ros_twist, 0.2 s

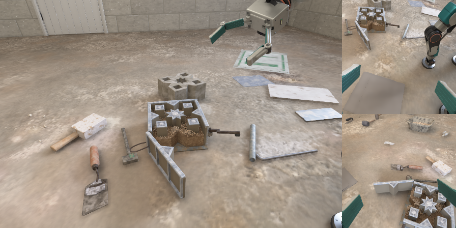R 393 -513 383, 79 27 -55, 43 -88 19, 144. L 441 78 383, -20 -73 -65, -96 29 -2, 144. Camera 606 39 542, -7 -83 -55, -100 9 -2

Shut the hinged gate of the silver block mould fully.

right_twist: {linear: {x: -0.028, y: -0.002, z: -0.125}, angular: {x: 0.01, y: 0.08, z: 0.00}}
right_gripper: {position: 0.144}
left_twist: {linear: {x: -0.027, y: 0.001, z: -0.126}, angular: {x: -0.03, y: 0.03, z: 0.00}}
left_gripper: {position: 0.144}
